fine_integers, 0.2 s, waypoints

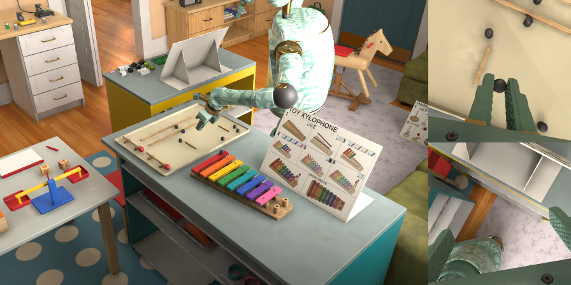R 327 -363 382, 41 -2 -91, -2 -100 1, 110. L 457 390 108, 43 -27 -86, -53 -85 0, 15. Base. Camera 258 2058 1127, 7 -83 -55, -100 -8 0
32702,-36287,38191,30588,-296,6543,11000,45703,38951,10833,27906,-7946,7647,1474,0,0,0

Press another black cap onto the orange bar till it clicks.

32652,-36370,38245,30578,-345,6561,11000,42107,43467,10877,28111,-7462,7737,43,-7,4,-1
